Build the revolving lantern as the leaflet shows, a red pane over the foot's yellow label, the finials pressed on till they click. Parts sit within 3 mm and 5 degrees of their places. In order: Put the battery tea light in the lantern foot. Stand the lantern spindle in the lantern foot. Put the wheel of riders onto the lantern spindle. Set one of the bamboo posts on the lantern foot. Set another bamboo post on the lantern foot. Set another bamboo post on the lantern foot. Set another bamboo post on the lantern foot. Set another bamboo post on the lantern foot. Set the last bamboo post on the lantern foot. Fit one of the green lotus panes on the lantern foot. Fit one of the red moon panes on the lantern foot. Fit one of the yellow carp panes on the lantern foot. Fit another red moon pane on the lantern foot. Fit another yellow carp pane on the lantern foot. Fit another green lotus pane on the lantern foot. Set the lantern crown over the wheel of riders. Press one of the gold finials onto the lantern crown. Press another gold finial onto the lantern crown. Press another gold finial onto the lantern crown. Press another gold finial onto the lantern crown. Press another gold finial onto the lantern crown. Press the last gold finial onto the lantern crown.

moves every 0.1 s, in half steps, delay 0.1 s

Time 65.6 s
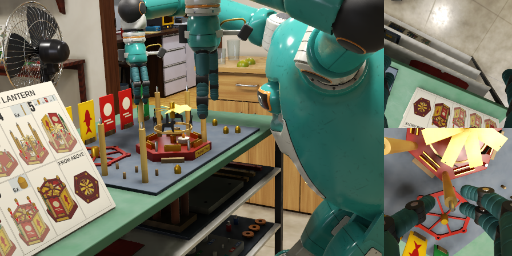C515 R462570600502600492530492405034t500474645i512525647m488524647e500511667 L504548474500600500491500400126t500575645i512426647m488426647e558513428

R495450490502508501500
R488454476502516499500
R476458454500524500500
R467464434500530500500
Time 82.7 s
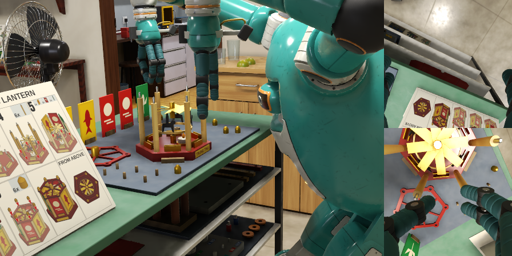C515 R470555592503600494550493414030t500476645i512523647m488523647e499506663 L504548474500600500491500400126t500575645i512426647m488426647e558513428

R478500598502484501500e540508555
R480512598502484501500e541514553
R483520597500486500500
R483524597500486500500
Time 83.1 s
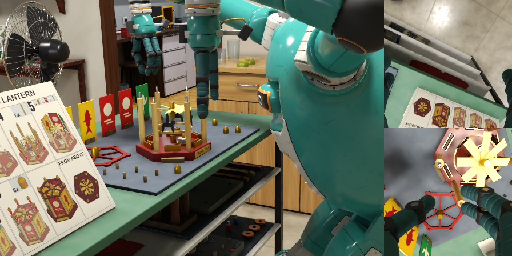C515 R466554614504600494559493420030t500476645i512523647m488523647e508508675 L504548474500600500491500400126t500575645i512426647m488426647e558512428

R483522597502484501500
R483520597502484501500
R485518598500484500500
R485518598500484500500e536506527
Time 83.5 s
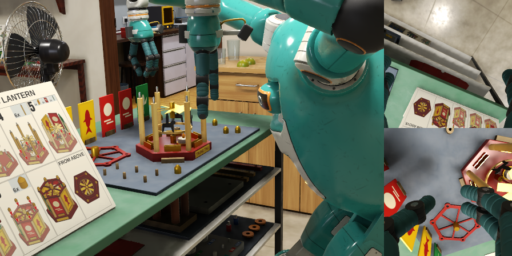C515 R463559635505600495568493427030t500476645i512523647m488523647e517512685 L504548474500600500491500400126t500575645i512426647m488426647e558513428

R482516599502486501500e531504521
R482512599501486502500e526506518
R482512599500484500500e521508514
R480510598500484500500e512504508
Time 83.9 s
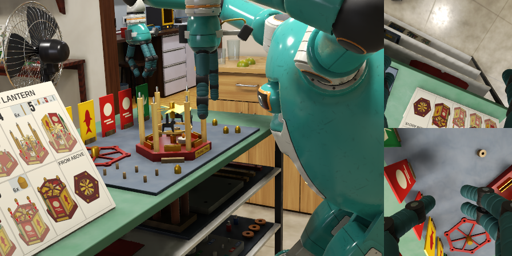C515 R459562657505600496576493435030t500476645i512523647m488523647e524514690 L504548474500600500491500400126t500575645i512426647m488426647e558513428

R483520597502484501500
R486528592501484502500
R490532580501488502500
R494530565502490501500
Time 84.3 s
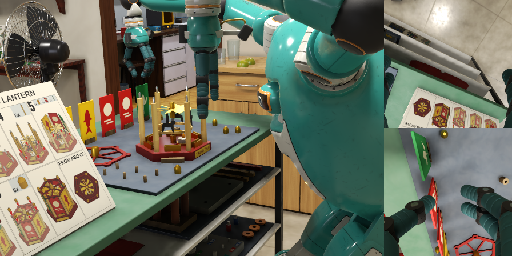C515 R455567679505600496583494445030t500476645i512523647m488523647e526516691 L504548474500600500491500400126t500575645i512426647m488426647e558513428

R498524543500492500500
R499516527500494500500
R498506514
hold
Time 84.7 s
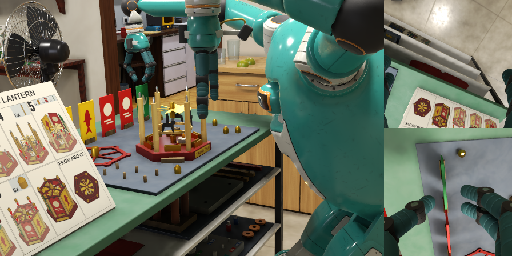C515 R455572689505600497587494450030t500476645i512523647m488523647e526518692 L504548474500600500491500400126t500575645i512426647m488426647e558513428

hold
R501500498
Rt500503501i500495500m500496500
R501506502t500504501i500494500m500495500
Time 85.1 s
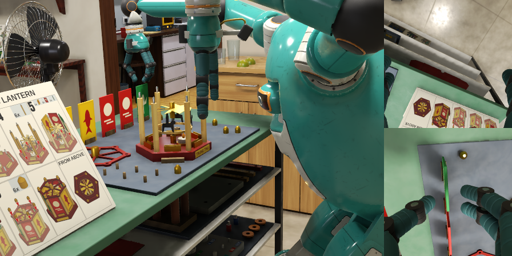C515 R455572690505600497587494451030t500476645i512523647m488523647e526518692 L504548474500600500491500400126t500575645i512426647m488426647e558513428

R503514505t500504500m500495500
R503526503t500506500i500494500m500495500
R501534502t500506500i500494500m500495500
R500532500t500505500i500494500m500495500
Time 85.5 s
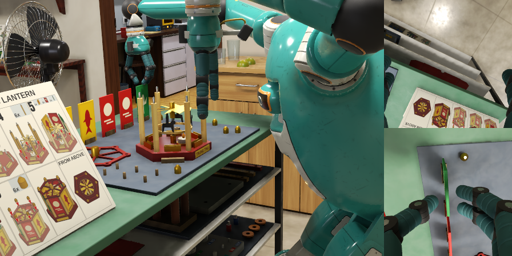C515 R455575690505600497587494451020t500481646i512517647m488518647e526519692 L504548474500600500491500400126t500575645i512426647m488426647e558513428

R500526500t500505500i500494500m500495500
R500514500t500506500i500494500m500495500
Ri500494500m500495500
Rt500506500i500494500m500495500
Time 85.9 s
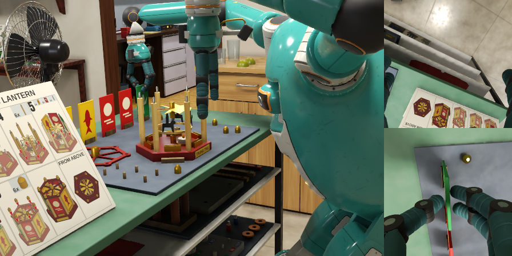C515 R455581691505600497587494451007t500487646i512510647m488512647e526520693 L504548474500600500491500400126t500575645i512426647m488426647e558513428

Rt500501500i500498500m500495500
Ri500499499m500495500
Rt500505497i500494497m500497498
Rt500510495i500492496m500496497
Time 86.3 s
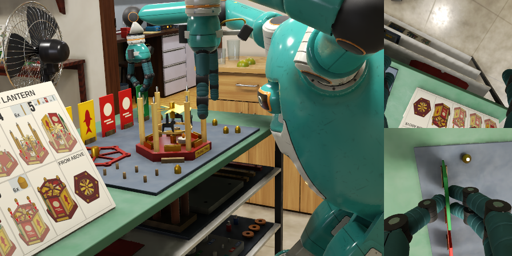C515 R455580690505600497587494451002t500489646i512508648m488508647e526520693 L504548474500600500491500400126t500575645i512426647m488426647e558513428

Rt500514494i500490496m500494496
Rt500512495
R500494500m500493497
R500486500i500490496
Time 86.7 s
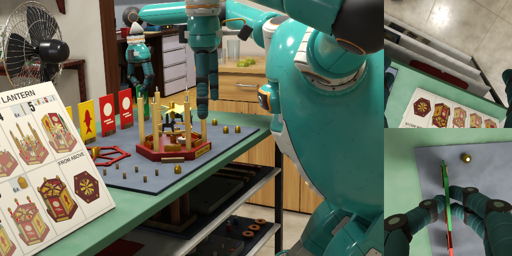C515 R455581691505600497587494451000t500491645i512507647m488508646e526520693 L504548474500600500491500400126t500575645i512426647m488426647e558513428

R500474500
R501464498502502501500
R506464487502508501500
R514470473500514500500
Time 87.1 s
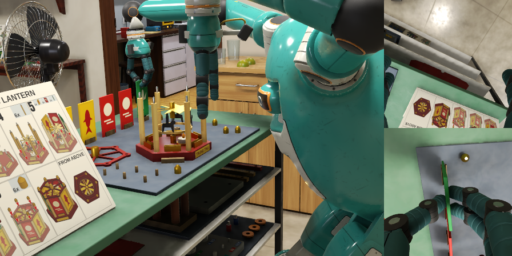C515 R455575690505600498586494450000t500491645i512507647m488508646e526519693 L504548474500600500491500400126t500575645i512426647m488426647e558513428

R523470450498524499500
R532470432499532498500
R537472421499536498500e522480504
R538474417498538499500
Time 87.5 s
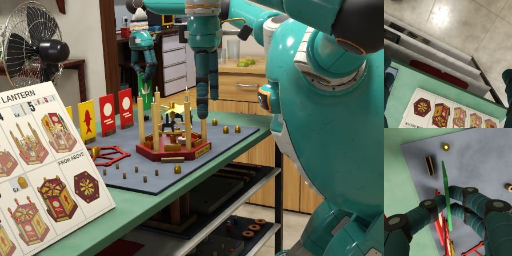C515 R460569680505600496576494436000t500491645i512507647m488508646e530517694 L504548474500600500491500400126t500575645i512426647m488426647e558513428

R539480415498538499500
R541488416499538498500
R539496413499538498500
R539504413499538498500
